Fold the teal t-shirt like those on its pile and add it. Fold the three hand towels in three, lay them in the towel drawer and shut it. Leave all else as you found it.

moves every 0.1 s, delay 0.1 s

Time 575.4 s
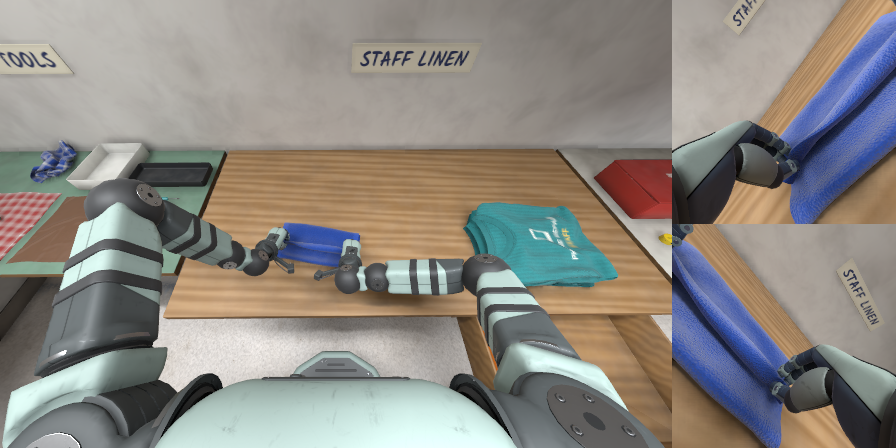C555 R511670338504596527515473595002t515536602i518552606m503550605r489548602e579612292 L457671348504596527485527405003t514466603i518450606m503451605r489455602e420567304 E500555

R501500497494500501500m500502500r500504500 L500499497494500501500t498505501i500500499m500499500r500495500
R500500497495500501500t498487502i500504500m501505500r500506500 L500500497494500501500t498508501i500497500m500495500r500494500
R500500497495500501500t498493501i500501500m501500500r500501500 L500500497495500501500t499505500m500498500r500498500
R500500497495500501500t499496500i500503500m500503500r500504500 L500500497495500501500t500505500i500495500m500495500r500495500
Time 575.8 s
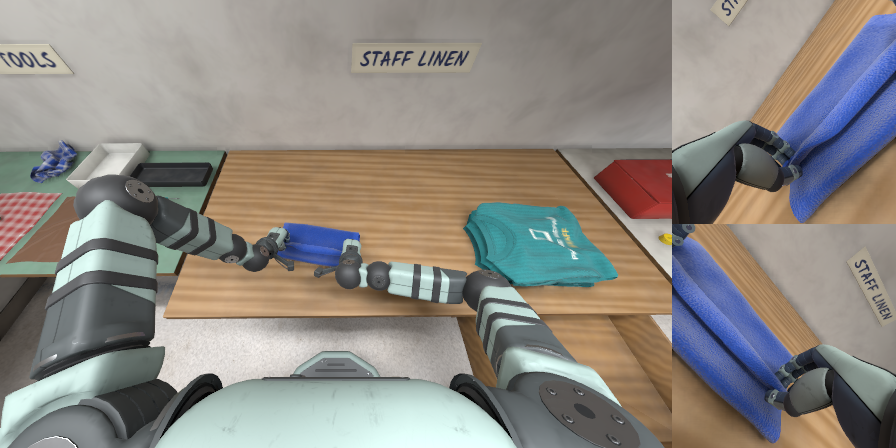C555 R511670337503598520515480597016t513525605i517553606m503554605r489553602e580617288 L457671347503598519485520403013t513473605i518448605m503448605r489448602e420565303 E500555

R500500496495500501500t500501500i500501500m500501500r500501500 L500500497494500501500t500501500i500499500m500499500r500498500
R499499493495500501500t500498500i500504500m500504500r500504500 L499499494494500501500t500503500i500497500m500496500r500496500
R498500490494500501500t501500500i500501500m500501500r500501500 L498499490494500501500t500501500m500498500r500498500
R498500488494500501500t500497500i500503500m500503500r500503500 L498499487494500501500t500503500i500496500m500497500r500496500
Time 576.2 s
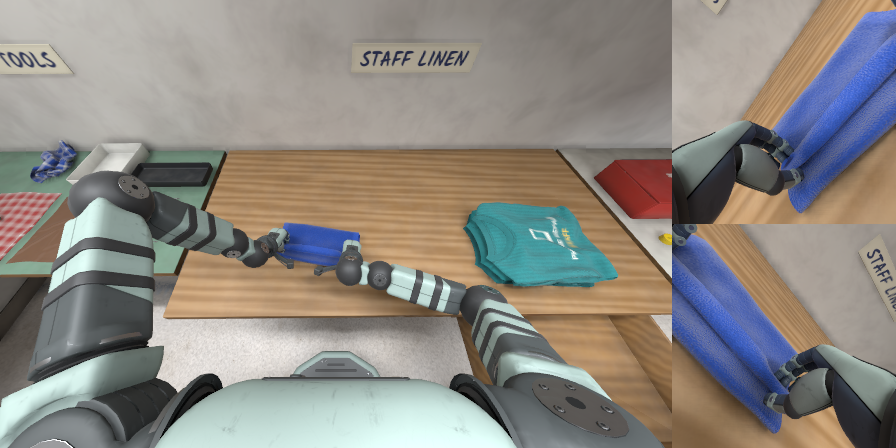C555 R510670334501599510516490598021t512522605i517556606m504556605r489556602e579625280 L456671344502600510485510402020t512477604i518444605m503444605r489444602e419563303 E500555

R499500487494500501500t500500499i500500499m499500500r500501500 L499500487494500501500t500501500i500499500m500499500r500499500
R499499488494500501500t500498500i500502500m500502500r500503500 L499500487494500501500t500503500i500498500m500498500r500498500
R498499488494500501500t500499500i500501500m500501500r500501500 L499500488494500501500t500502500e496497498
R499499488496500500500t500497500i500502500m500502500r500502500 L499499488496500501500t500502500i500498500m500498500r500498500e496498498
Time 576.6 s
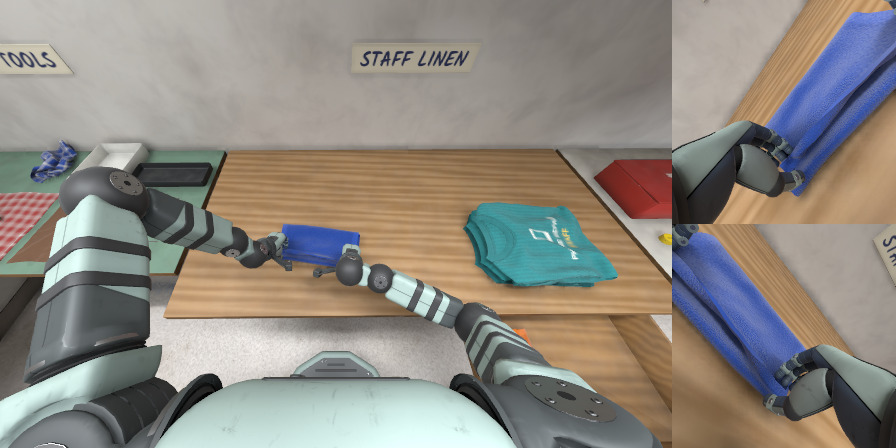C555 R510670330500600502516498599024t512521605i517557605m503558605r489559602e577630274 L456671340501600502485502401024t512479604i518442605m503442605r489442602e419561303 E500555

R499499488498500500500t500499500r500501500 L498499488497500501500
R499499489498500500500t500498500i500502500m500502500r500502500 L498499489497500500500t500502500r500498500
R499498489498500501500 L499498489498500500500i499499500m500499500
R498499489498500501500 L499498489498500501500
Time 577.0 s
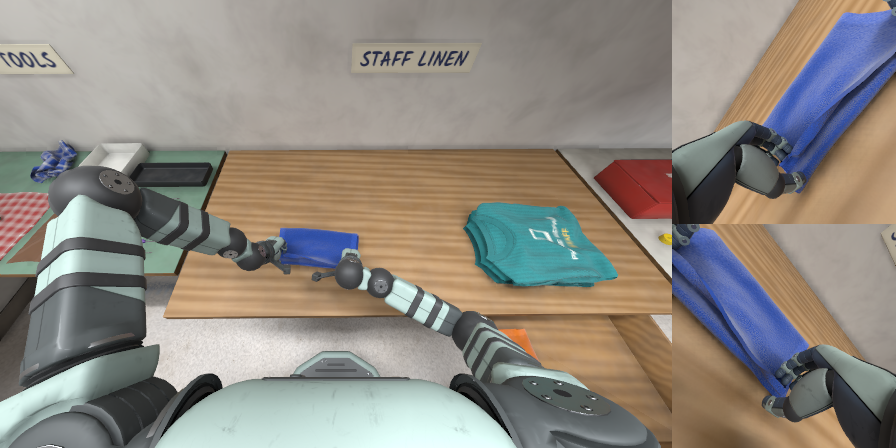C555 R509670325500600498516502599028t512519605i517559605m503560605r489560602e575633271 L455671335500600497485497401028t512481604i518440605m503440605r489440602e418560302 E500555

R499497489498500500500t500499500i500501500m500501500 L499497489498500501500t500502500i500498500m500499500r500499500
R499493492t500497500i500503500m500503500r500503500 L499493492t500503500i500497500m500498500r500497500
R500488495501500500500t500499500i500501500m500501500r500501500 L500488494501500499500t500502500i500498500r500499500
R500485496503500500500t500496500i500504500m500504500r500504500 L500485496503500499500t501504500i500496500m500496500r500496500
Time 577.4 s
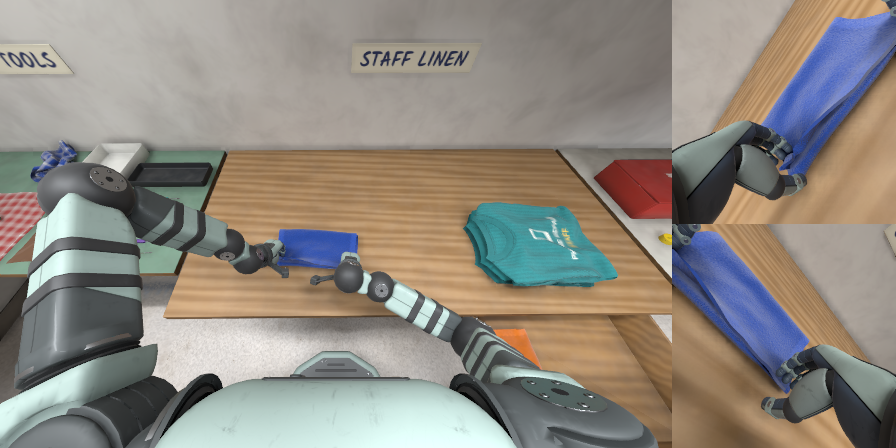C555 R508668322499600495516505599032t512518605i517562605m503562605r489562602e574635268 L455669331499600495485495401032t512483604i518438605m503438605r489438602e417558301 E500555

R500485496503500499500t500499500i500501500m500501500r500501500 L500485496503500500500t501502500i500499500m500499500r500499500
R500486496502500499500t501495500i500504500m500504500r500504500 L500485496502500500500t500504500i500497500m500496500r500496500
R500487496502500500500t501495500i500504500m500504500r501504500 L500486497502500500500t500504500i500497500m500496500r500496500
R500491497 L500491498
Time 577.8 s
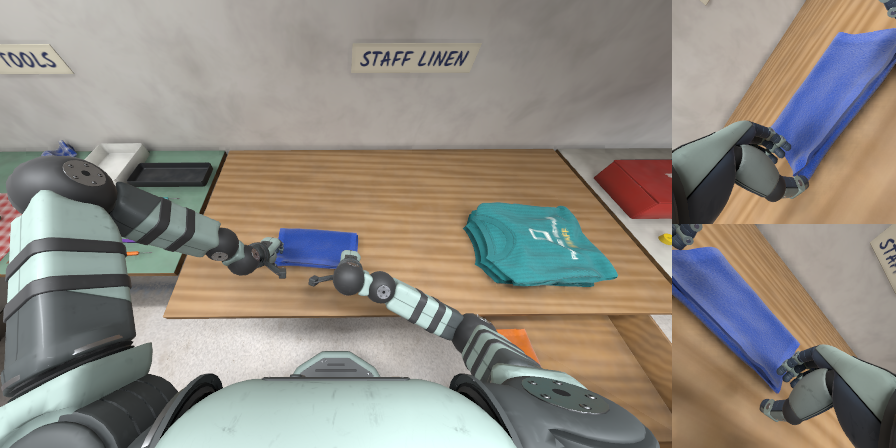C555 R508662320500600499516501599038t513514605i518565605m503565605r489565602e575634270 L454663330500600499485499401039t513486604i517435605m503435605r489435602e415553299 E500555

Rr500502500
Rt500499500
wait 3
R500500499
R500500500
hold
